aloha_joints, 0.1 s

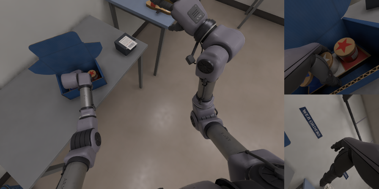R joints 27 14 134 35 -62 -20, 574 -215 472, 85 20 -48, 34 48 81, 96, tips 15 -12 123, 26 105 124, 5 106 125, -16 106 122, -40 102 103. L joints 39 -6 49 -14 -53 15, 696 229 25, 0 1 -100, -99 -14 0, 82, tips 15 1 125, 25 -96 125, 5 -95 125, -15 -96 122, -38 -92 108. Torso joints 471. Base. Camera 213 -18 758, 34 -11 -93, -31 -95 0
[0.685, -0.101, 0.863, -0.240, -0.924, 0.256, 0.85, 0.015, 0.001, 0.125, 0.025, -0.096, 0.125, 0.005, -0.095, 0.125, -0.015, -0.096, 0.122, -0.038, -0.092, 0.108, 0.470, 0.247, 2.342, 0.611, -1.085, -0.347, 1.00, 0.015, -0.012, 0.123, 0.026, 0.105, 0.124, 0.005, 0.106, 0.125, -0.016, 0.106, 0.122, -0.040, 0.102, 0.103, 0.471, 0.000, 0.000, 0.000]

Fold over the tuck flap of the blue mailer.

[0.686, -0.106, 0.960, -0.230, -1.021, 0.231, 0.92, 0.015, 0.005, 0.125, 0.025, -0.098, 0.125, 0.005, -0.098, 0.125, -0.015, -0.098, 0.122, -0.039, -0.096, 0.106, 0.471, 0.247, 2.342, 0.611, -1.085, -0.347, 1.00, 0.015, -0.012, 0.123, 0.026, 0.105, 0.124, 0.005, 0.106, 0.125, -0.016, 0.106, 0.122, -0.040, 0.102, 0.103, 0.471, 0.000, 0.000, 0.000]
